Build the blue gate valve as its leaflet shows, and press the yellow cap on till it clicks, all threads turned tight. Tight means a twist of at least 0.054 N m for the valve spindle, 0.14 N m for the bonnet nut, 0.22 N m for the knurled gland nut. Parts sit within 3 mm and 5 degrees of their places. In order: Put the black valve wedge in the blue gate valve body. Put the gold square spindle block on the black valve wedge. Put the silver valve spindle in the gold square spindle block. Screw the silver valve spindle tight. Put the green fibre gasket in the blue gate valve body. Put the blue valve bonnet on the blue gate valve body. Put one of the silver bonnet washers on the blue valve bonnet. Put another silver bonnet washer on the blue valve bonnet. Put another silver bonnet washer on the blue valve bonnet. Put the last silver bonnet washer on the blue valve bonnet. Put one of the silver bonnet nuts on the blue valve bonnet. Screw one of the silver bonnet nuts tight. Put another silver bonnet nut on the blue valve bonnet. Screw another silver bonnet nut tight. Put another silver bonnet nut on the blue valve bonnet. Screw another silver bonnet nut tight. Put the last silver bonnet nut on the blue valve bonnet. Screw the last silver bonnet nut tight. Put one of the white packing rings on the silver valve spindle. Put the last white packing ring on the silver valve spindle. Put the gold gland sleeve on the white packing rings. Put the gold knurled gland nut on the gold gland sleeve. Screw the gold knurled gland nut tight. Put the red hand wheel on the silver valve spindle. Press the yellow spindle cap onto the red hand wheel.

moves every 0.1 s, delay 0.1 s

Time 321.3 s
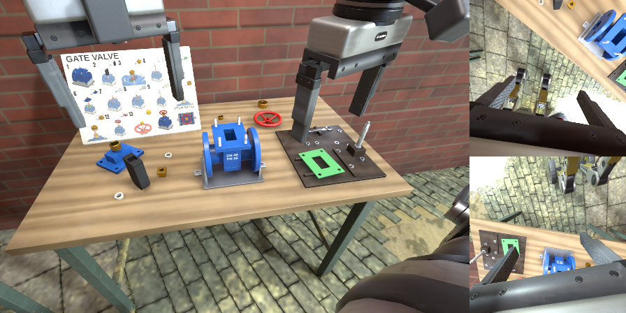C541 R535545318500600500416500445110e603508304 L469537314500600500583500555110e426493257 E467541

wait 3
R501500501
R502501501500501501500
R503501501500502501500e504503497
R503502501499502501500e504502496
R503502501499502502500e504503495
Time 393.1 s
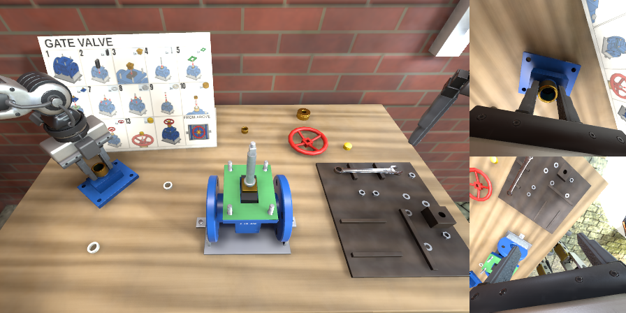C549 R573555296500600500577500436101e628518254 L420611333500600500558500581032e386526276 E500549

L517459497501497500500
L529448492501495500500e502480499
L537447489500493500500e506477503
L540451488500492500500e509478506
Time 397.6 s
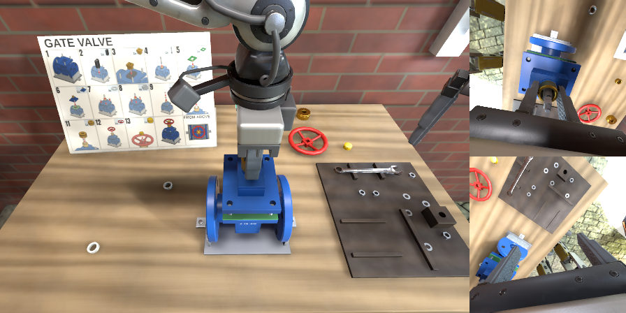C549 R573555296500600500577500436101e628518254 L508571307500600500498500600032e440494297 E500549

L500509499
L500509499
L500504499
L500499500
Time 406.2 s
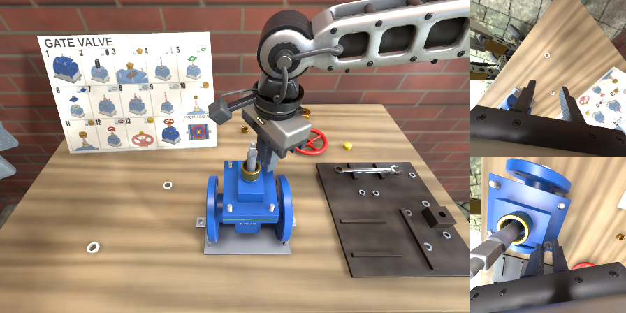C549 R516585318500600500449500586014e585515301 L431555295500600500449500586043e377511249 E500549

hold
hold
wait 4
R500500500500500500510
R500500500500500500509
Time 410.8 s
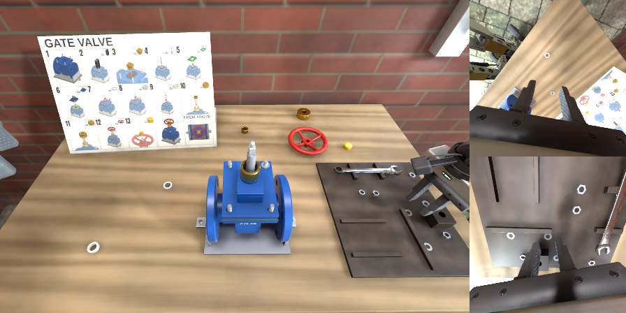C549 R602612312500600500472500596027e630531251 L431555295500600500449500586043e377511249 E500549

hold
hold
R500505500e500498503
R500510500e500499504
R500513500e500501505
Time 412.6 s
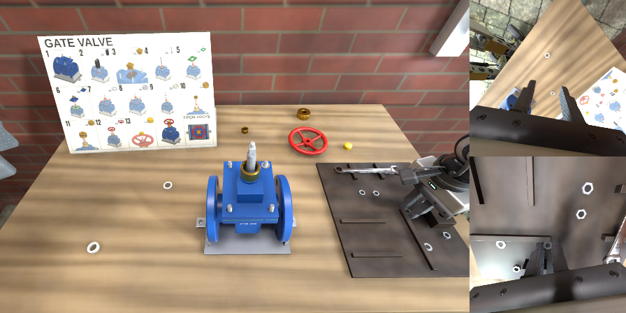C549 R601620313500600501473499596014e629531255 L431555295500600500449500586043e377511249 E500549

R494478498499498500500
R479469503499491500500
R465465510500485500500
R455467513500480500500
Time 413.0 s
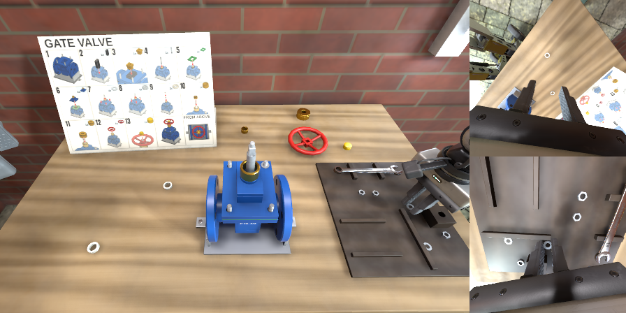C549 R599614313500600500470500595014e629530255 L431555295500600500449500586043e376511249 E500549

R451470513500476500500e487486532
R450471514500472500500e483483536
R451472514500470500500
R450472514500469501500
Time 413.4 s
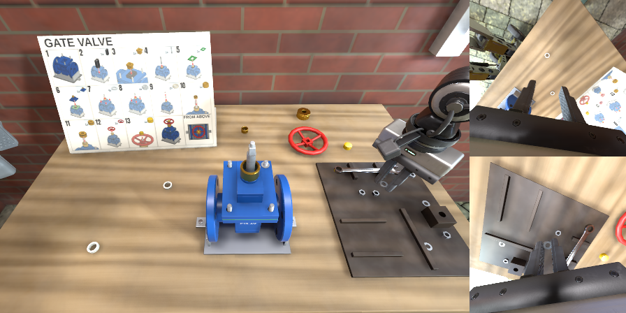C549 R577599319501600500437500577014e624524267 L431555295500600500449500586043e377511249 E500549

R450472514500468500500
R449472514500467500500
R449472513500467500500e468484532
R449474510500467501500e465482529
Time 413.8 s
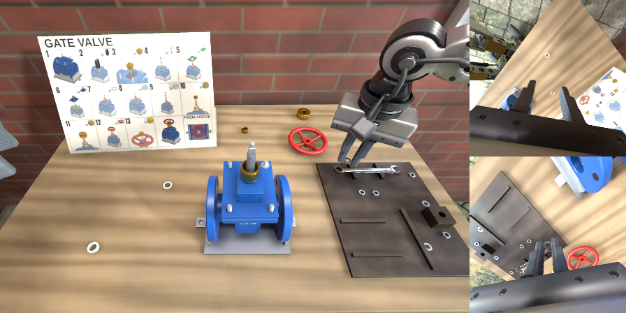C549 R558588324500600501411500545014e613518283 L431555295500600500449500586043e377511249 E500549

R448476508500467501500e463486527
R446478504500469500500e461490526
R445481498500471500500e459491523
R444486491500473501500e458492520
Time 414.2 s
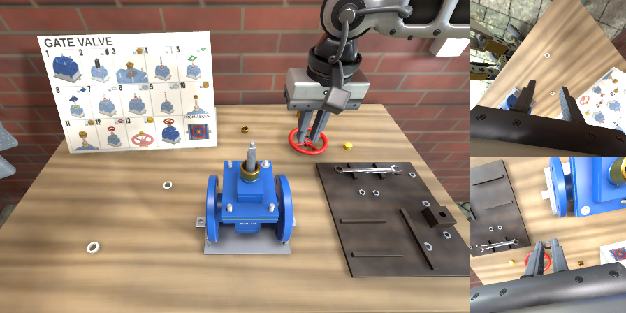C549 R533576328500600500400500492014e596512295 L431555295500600500449500586043e377511249 E500549

R445491486500475501500
R448498482500479500500
R453505481500484500500
R467511487501491501500
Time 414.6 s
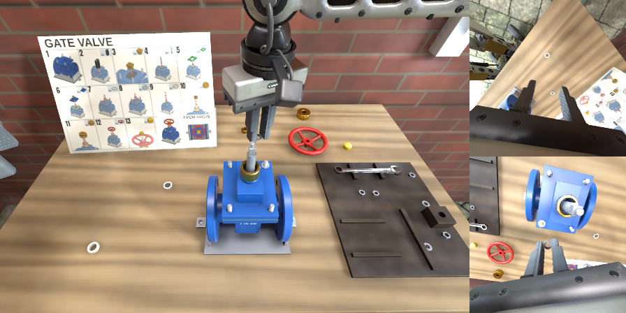C549 R512571323499600500409500459014e578510302 L431555295500600500449500586043e377511249 E500549

R482514493
R494510497
R498504499
hold
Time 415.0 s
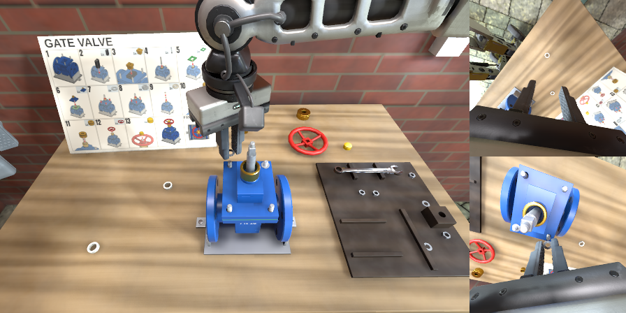C549 R499576318499600501414500449014e570512305 L431555295500600500449500586043e377511249 E500549

hold
R501504500
R501509499
R500511499
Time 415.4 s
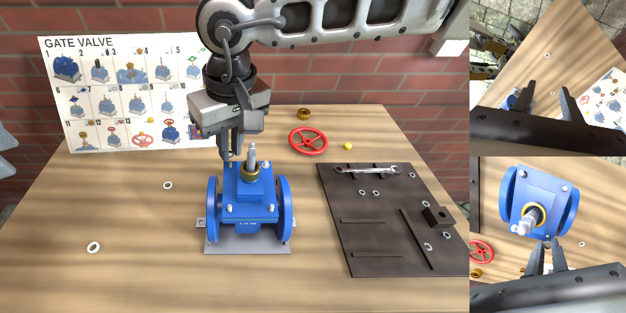C549 R499578318499600501414499449014e570512305 L431555295500600500449500586043e377511249 E500549

R500511499
R500510500
R500508501
R500508500
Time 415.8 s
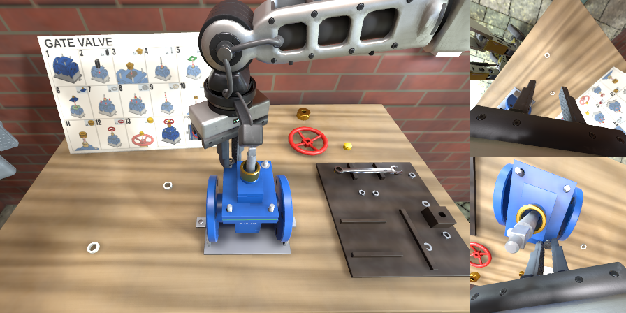C549 R499582318499600501414499449014e570515305 L431555295500600500449500586043e377511249 E500549

R500508500
R500505500
hold
hold
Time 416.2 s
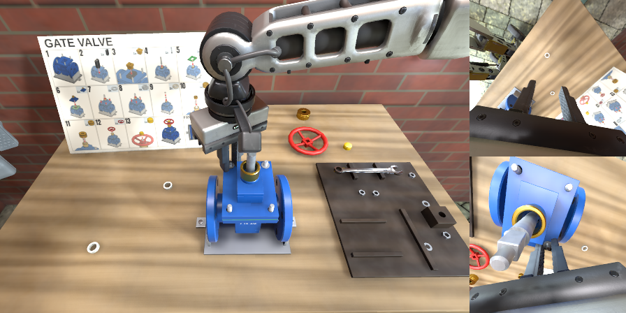C549 R499585318499600501414499449014e570516306 L431555295500600500449500586043e377511249 E500549

hold
hold
hold
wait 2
R500500500500500500509
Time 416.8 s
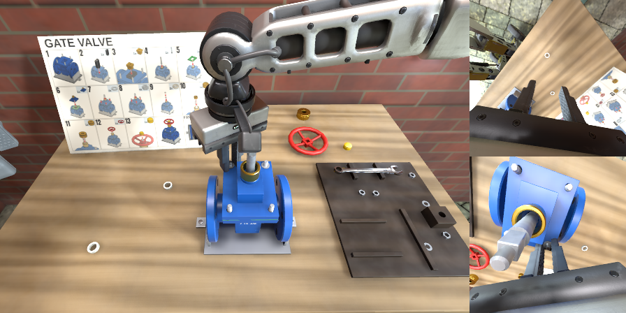C549 R499585318499600501414499449014e570516306 L431555295500600500449500586043e377511249 E500549

hold
hold
hold
hold
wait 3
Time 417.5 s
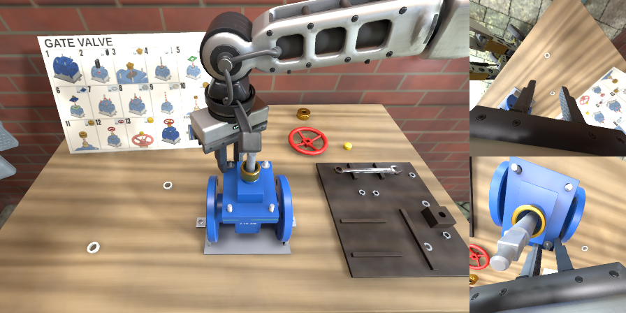C549 R499585318499600501414499449023e570516306 L431555295500600500449500586043e377511249 E500549

hold
hold
hold
hold
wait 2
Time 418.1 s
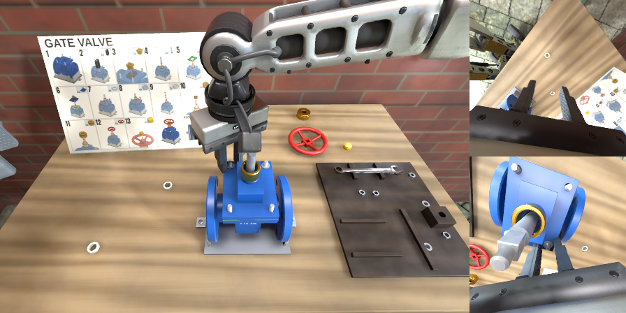C549 R499585318499600501414499449023e570516306 L431555295500600500449500586043e377511249 E500549

hold
hold
hold
R502488500500503500500e502489497
R508476500500508500500e508485495
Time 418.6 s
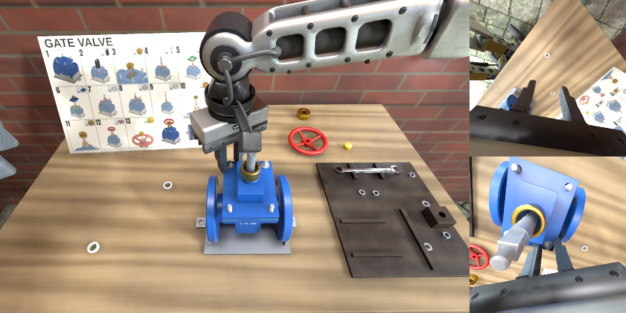C549 R499585318499600501414499449023e570516306 L431555295500600500449500586043e377511249 E500549

R527474500499520500500e525484490
R546480499499532500504
R557492500500541500500
R560503500500547500500
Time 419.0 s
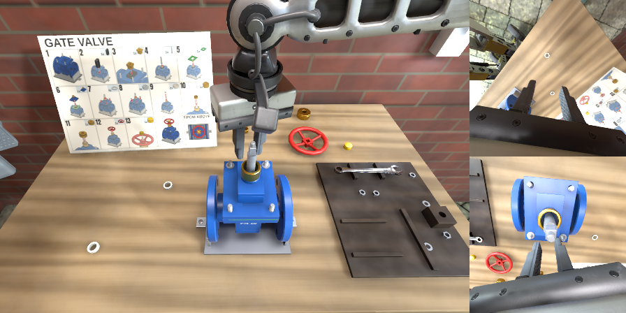C549 R510575318499600500403499475027e580509301 L431555295500600500449500586043e377511249 E500549

R558511500499551499500
R555513499499552499500e542502473
R553513499500553500500
R551512500500553500500
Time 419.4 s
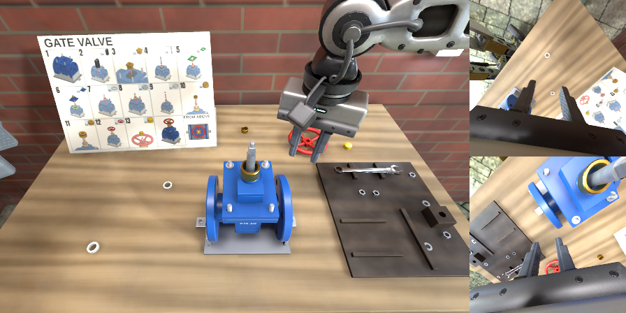C549 R535578318500600500411499546027e601510291 L431555295500600500449500586043e376511249 E500549

R550513500500553500500
R549513500499553499500e527508471
R549512500499553499500
R549511500500553500500
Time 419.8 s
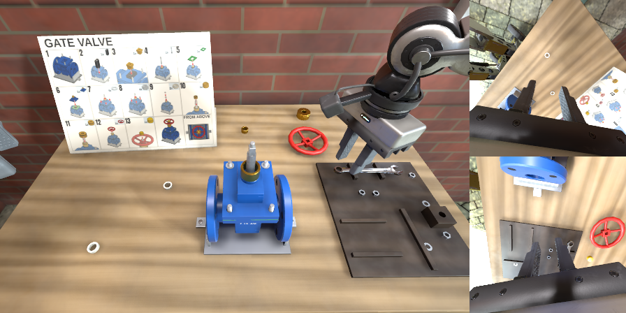C549 R557584318500600500471500596027e616514278 L431555295500600500449500586043e376511249 E500549

R550513499500553500500
R551513500500552500500
R553514500500552499500e515511470
R555515500500552499500
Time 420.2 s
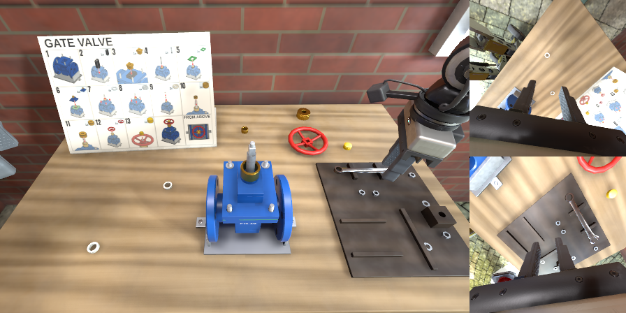C549 R579589318499600500548500588027e625521264 L431555295500600500449500586043e376511249 E500549

R556518500500550500500
R556523499500547500500
R550530499500541500500
R541536500500532499500
